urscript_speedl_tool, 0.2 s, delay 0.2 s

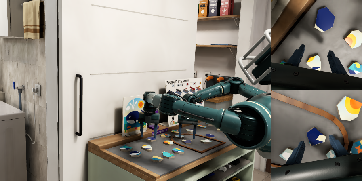R 305 471 1466, 0 100 1, -97 -1 25, 65. L 86 458 1418, 0 100 0, 97 0 -25, 62. Base. Camera 520, 1 15 99, 100 -4 0

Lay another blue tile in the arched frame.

speedl(in_tool([0.001, 0.002, 0.038, 0.00, 0.00, 0.00]), a=5) # right
rq_move(104) # right
speedl(in_tool([0.000, 0.000, 0.000, 0.00, 0.00, 0.00]), a=5) # left
rq_move(112) # left
set_base([0.000, 0.000, 0.00])
